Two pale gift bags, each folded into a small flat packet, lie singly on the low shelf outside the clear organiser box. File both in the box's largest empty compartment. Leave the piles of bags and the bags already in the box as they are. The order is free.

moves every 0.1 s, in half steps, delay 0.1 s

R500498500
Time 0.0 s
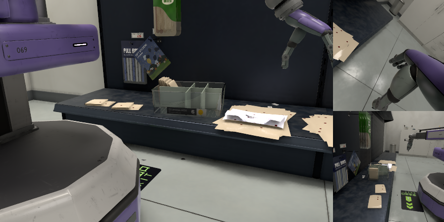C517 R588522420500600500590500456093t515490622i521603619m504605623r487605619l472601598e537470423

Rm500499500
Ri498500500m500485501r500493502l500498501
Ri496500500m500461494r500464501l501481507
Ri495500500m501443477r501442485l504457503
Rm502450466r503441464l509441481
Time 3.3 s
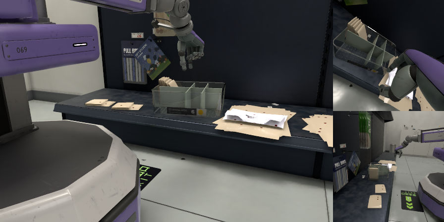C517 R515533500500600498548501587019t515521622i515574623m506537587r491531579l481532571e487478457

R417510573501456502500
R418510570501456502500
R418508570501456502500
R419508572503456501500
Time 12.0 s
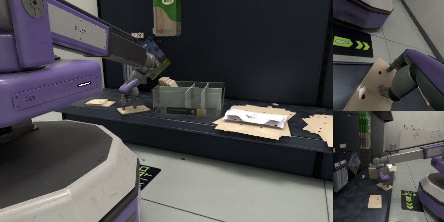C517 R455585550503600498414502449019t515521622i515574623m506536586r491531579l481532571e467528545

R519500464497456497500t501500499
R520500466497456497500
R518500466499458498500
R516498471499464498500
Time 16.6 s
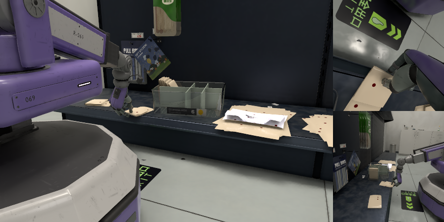C517 R456586533531574559441564451000t515540623i516563622m506537587r491531579l481532571e447522496

Rt500506499i500503500
Ri500502501
Rt500507499i500498500
Ri500495499
hold
Rt499507498i500496499
Ri500501500
hold
Ri500502501
Ri500502500
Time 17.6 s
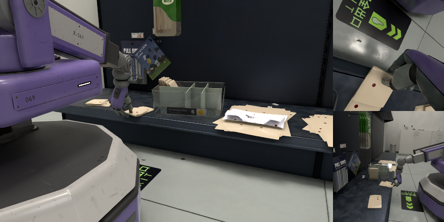C517 R456586533532574559441564451000t516541624i516564622m506538587r491531579l481532571e447522496

Ri499500500
Rt499504498i500497500
Ri500495499
Ri501495499
Rt499503498
Ri500502500
Rt499503499
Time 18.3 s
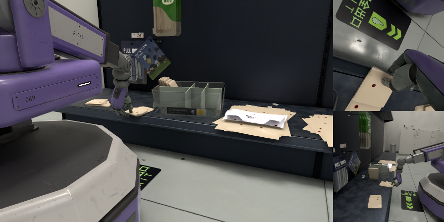C517 R456586533531574559441564451000t516540623i516561622m506538587r491531579l481532571e447522496

Rt499502499i499503501
Rt500502499i500503501
Ri500501500
Rt500502499i500497500
Rt500501499
Ri500499500
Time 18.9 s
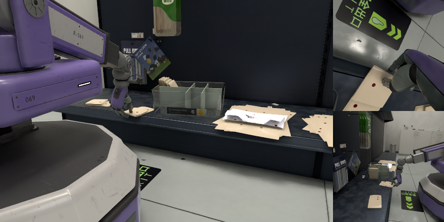C517 R456586533531574559441564451000t515540623i516565623m506537587r491531579l481532571e447522496

Ri500497500
Rt500500499i501495499
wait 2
Rt499499500i499503500
Ri499504501
R500496500502500499500i499504501
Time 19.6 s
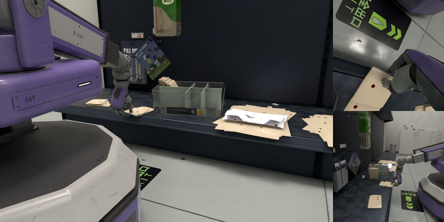C517 R456586533531574559441564451000t515538622i516561622m506536586r491531579l481532571e447522496

R500492500503500497500
R500488500504500494500i500498500
R500486500504500494500i501496499
R500484500504500494500i501495499
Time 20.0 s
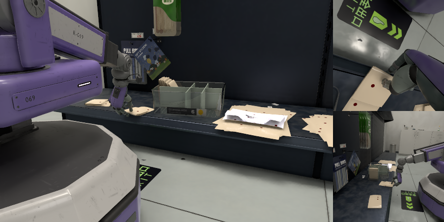C517 R456584533534572561443567453000t515538622i516562622m506536586r491531579l481532571e446521495

R501484502506500494500i500499500
R501484502506500494500t500499500i499503501
R501486502506500494500
R501486502504500494500i500498500
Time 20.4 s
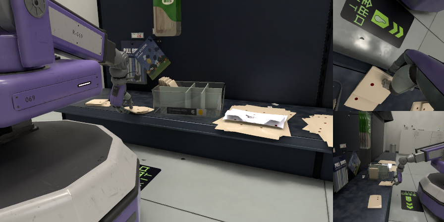C517 R456582534536569563445570455000t515537622i516563622m506536586r491531579l481532571e444519494

R503486501504500494500i500496499
R502490499i501495499
hold
Ri499504501
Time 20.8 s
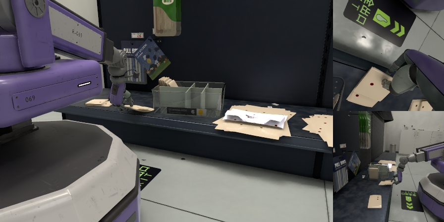C517 R457580534538566565447573456000t515537622i516559622m506536586r491531579l481532571e443518493

hold
Ri500501500
Ri500496499
Ri500497499
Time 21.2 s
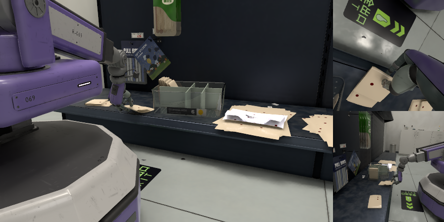C517 R457580534538566565447573457000t515537622i516561622m506536586r491531579l481532571e443518493

Ri499503501
Ri499505501
hold
Ri500498500
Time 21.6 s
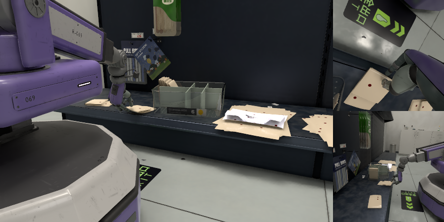C517 R457580534538566565447573456000t515537622i516564622m506536586r491531579l481532571e443518493

Ri500496499
Ri501495499
hold
Ri499504501
hold
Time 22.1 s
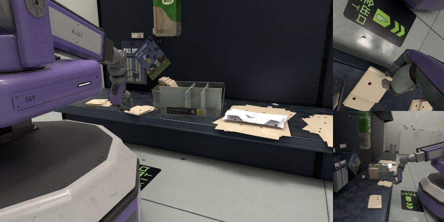C517 R457580534538566565447573456000t515537622i516560622m506536586r491531579l481532571e443518493

Ri499503500
Ri500497499
Ri500499500
Ri499503501
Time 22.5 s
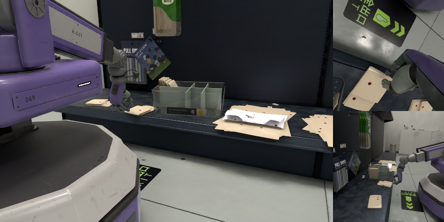C517 R457580534538566565447573456000t515537622i516561622m506536586r491531579l481532571e443518493

Ri499503501
Ri500499500
Ri500496499
Ri501495499
hold
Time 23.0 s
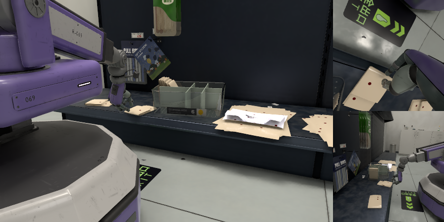C517 R457580534538566565447573456000t515537622i516560622m506536586r491531579l481532571e443518493

Ri499503501
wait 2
Ri500498500
Ri500496499
Ri501495499
hold
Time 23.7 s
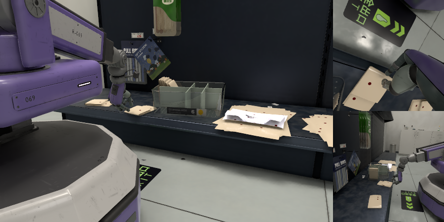C517 R457580534538566565447573456000t515537622i516561622m506536586r491531579l481532571e443518493

Ri499504501
Ri499503501
Ri500499500
hold
Ri500496499
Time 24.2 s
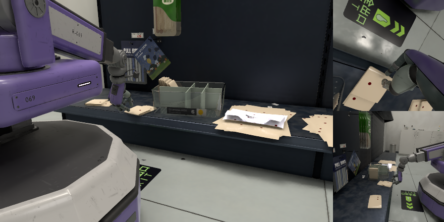C517 R457580534538566565447573456000t515537622i516561622m506536586r491531579l481532571e443518493

Ri501496499
hold
Ri500499500
hold
Ri500499500
R500496500i499504501
R504492507490502508500t500496500i499507501
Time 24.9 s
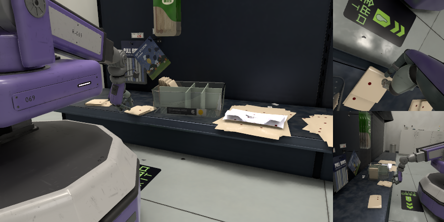C517 R457580534538566565447573456000t515537622i517555621m506536586r491531579l481532571e443518493

R510488518476502517500t500492500i498510502
R517486524465502522500t500490500i499510501
R517486526464502523500t500489500i499511501
R517486526463502521500t501491500i500508500
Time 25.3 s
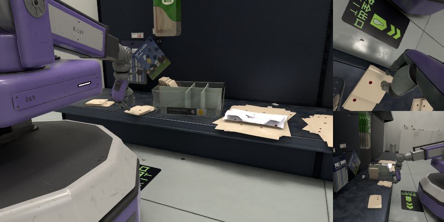C517 R458579536533577555441562449006t515530622i515566623m506536587r491531579l481532571e448516502

R517488526462500519500t500494500i500505500
R517488526460500520500
R515490526460498520500t500499500
R515488526460498518500
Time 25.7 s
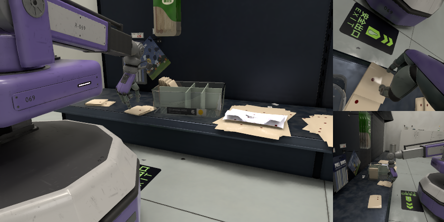C517 R461577540521591535434540436019t515521622i515573623m506536587r491531579l481532571e458514519

R515488526459496516500
R517490524461496516500
R517492524463494515500
R512494517474496511500
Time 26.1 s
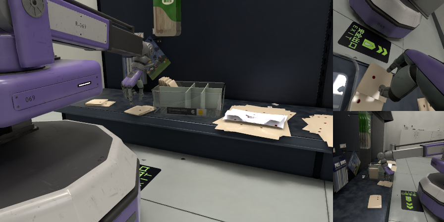C517 R464575544508599507432510427019t515521622i515574623m506536587r491531579l481532571e468518542

R505496509487498505500
hold
hold
hold
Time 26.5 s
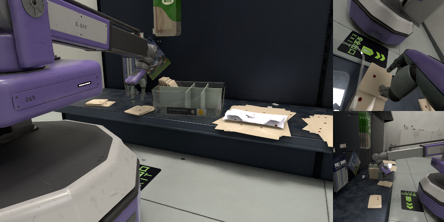C517 R464575545505600498433502426019t515521622i515574623m506536587r491531579l481532571e469519546

hold
R500506500
R500522500e501524502
R500536500e501540502
R500540500e503544501
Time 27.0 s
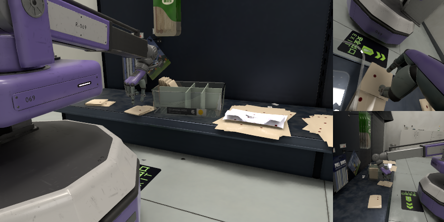C517 R464578545505600498433502426019t515521622i515574623m506536587r491531579l481532571e469523546

R500526500
hold
hold
hold
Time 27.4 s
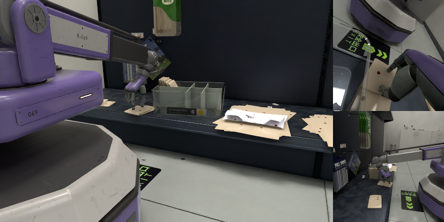C517 R464582546505600498433502426019t515521622i515574623m506536587r491531579l481532571e469526546

hold
R502508499
R502516499
R502514499
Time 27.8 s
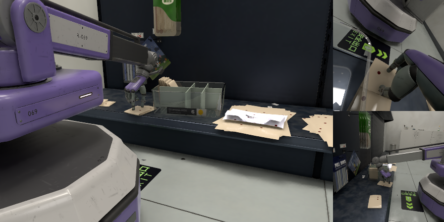C517 R465583546505600498433502426019t515521622i515574623m506536587r491531579l481532571e469527547

R499506498
R497502492500498500500
R493500486500494500500
R488500477500492500500
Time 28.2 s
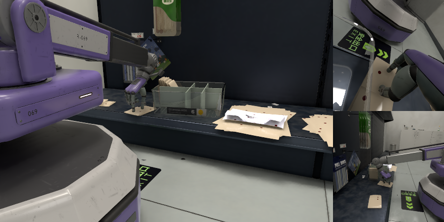C517 R464585545505600498434502425019t515521622i515574623m506536587r491531579l481532571e469529546

R486500471500490500500
R486500473500492500500i500501500
R490498478500492500500
R494490487
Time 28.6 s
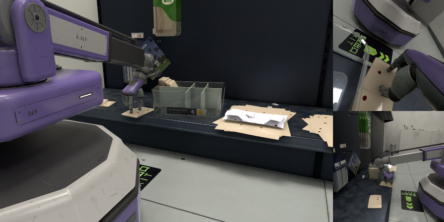C517 R462585540505600498438502421019t515521622i515574623m506536587r491531579l481532571e466529542

R496478493
R496462495508502499500
R497456491516504497500
R494464483527506493500
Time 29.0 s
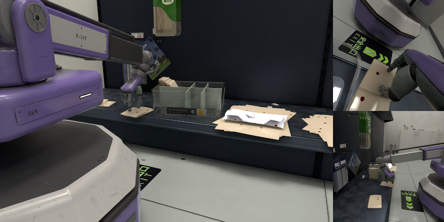C517 R461580539506600501439504421019t515521622i515574623m506536587r491531579l481532571e464525540

R492482477535506490500
R489496474540506488500
R489502474540504488500
R489504474542504486500
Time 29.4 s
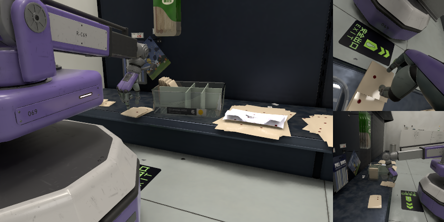C517 R460577535513597523437526427019t515521622i515574623m506536587r491531579l481532571e461517526

R489504474542504486500
R487504475541502484500
R487504475538500483500
R488506477538500483500
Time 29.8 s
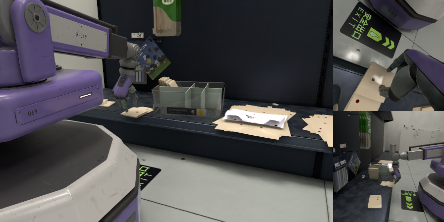C517 R458578531524583549440553440019t515521622i515574623m506536587r491531579l481532571e451516502

R490506476538500481500
R489508474538498481500
R490506476535498479500
R492504484525498485500
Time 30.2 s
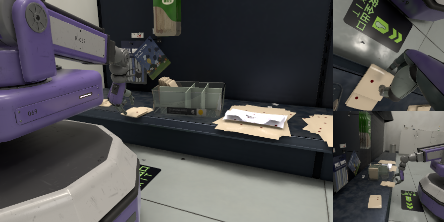C517 R456579528532568566447571453019t515521622i515574623m506536587r491531579l481532571e445518489

hold
hold
hold
R500498500
hold
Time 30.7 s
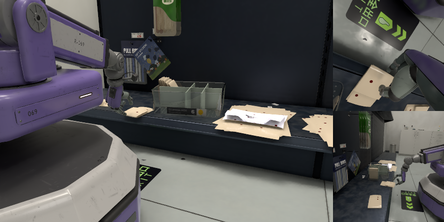C517 R455579527535561571451577458019t515521622i515574623m506536587r491531579l481532571e441520482

R503508501
R506524504
R510534511
R512532517
R514526523
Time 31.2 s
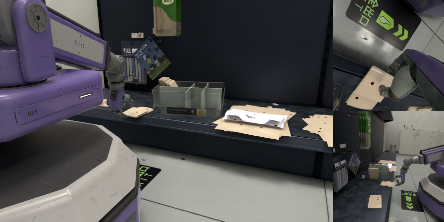C517 R456583528535561571451577458019t515521622i515574623m506536587r491531579l481532571e442523483

R515522525
R513512521
R508500512
R504486505t500503500i500496500
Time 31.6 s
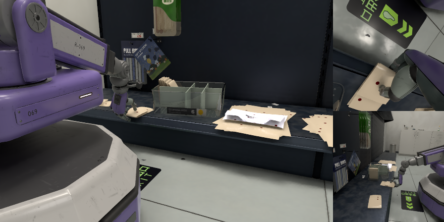C517 R459588532535561571451577458019t515521622i515574623m506536587r491531579l481532571e445527488

R503480501t500507500i500493500
R503474501t500510500i500490499
R503472501t500504500i500494499
R500470500t500503500i500496500
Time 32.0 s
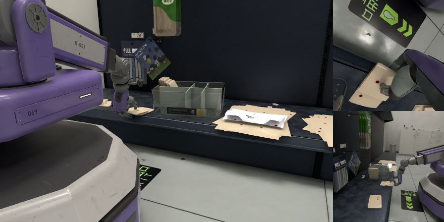C517 R460585533535561571451577458010t515527622i515567623m506536586r491531579l481532571e445524489

R500472500t500503500i500501500
R500478500i500500501
Rt500501500i500501500
Rt501511497i502489498m500499499r500500498l501500499
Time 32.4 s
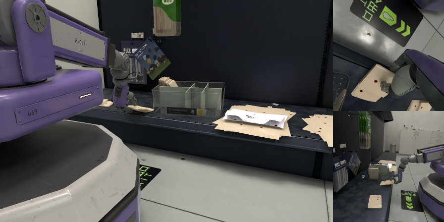C517 R460580533535561571451577458005t515531622i515565623m506536586r491531579l481532571e445520488

Rt500501500i500498500m500500501r500500499l501500500
Rt500506499i500494499m500499500l501500500
Rt499496501i499503500m500500501
hold
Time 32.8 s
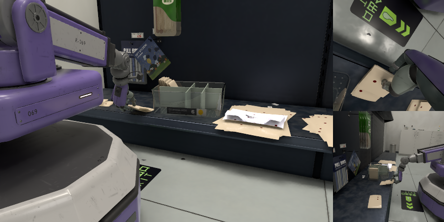C517 R460580533535561571451577458000t515536621i516560622m506536587r492531578l482532570e445520488

hold
Rt501506498i500501500m500500499
Rt503521492i503485496m500499497r500499497l501500498
Rt505534482i506469487m500498496r500499496l501499496
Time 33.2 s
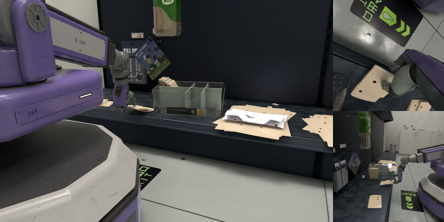C517 R460580533535561571451577458000t515537621i516562622m506536586r492531578l482532570e445520488

Rt506534478i507464481m500498496r500499496l502499496
Rt505532479i506467482m500498496r500499496l502499496
Rt505530481i506470485m500498496r500499496l502500496
Rt503524487i504476490
Rt502517492i503484495
Rt501513494i502489496m500498496r500499496
Rt501510496i501491498
Rt501508497i501494498
Rt499495503i499510502m500501503r500501503l500501504
Rt499498502i499507501
Rt499499502i499506501
hold
hold
hold
Rt499494502i499508501
Rt499499501i499506501m500501501r500501502
Rt500503499i500501500m500500498r500500499l500500501
Rt500505499i500499500m500498496r500499496l501500497
Rl501499496
Rt500504499i500501500m500498496r500499496
Ri500501500
hold
hold
hold
hold
Rt500503499
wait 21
Rt499495503i499510502m500501503r500501503l500501503
Rt499496502i499507501l500501504
Ri499503501
Ri500500501
Rt500507497i500497499m500501501r500500502l500501503
Rt503523488i504480492m500499498r500500498l501500500
Rt506535476i507465481m500498496r500499496l501500497
Rt506535476l501499496
Ri507466481
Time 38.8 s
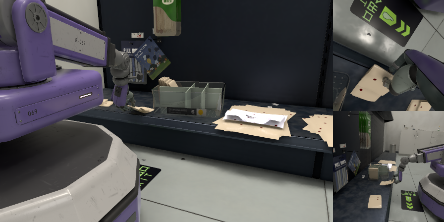C517 R460580533535561571451577458000t516542619i517557621m506535584r492530575l483531566e445520488

Rm500498496
Rr500499496
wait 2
R499494498t505532479i506469483
R500490500t503526485i504476489
R500482500t502519491i503484494
R503474501t501514494i501490497m500498496r500499496
R504466505t501510496i501493498m500498496r500499496
R504458507t501508497i501495499l501500496
R505458509t500506498i500496499m500498496r500499496
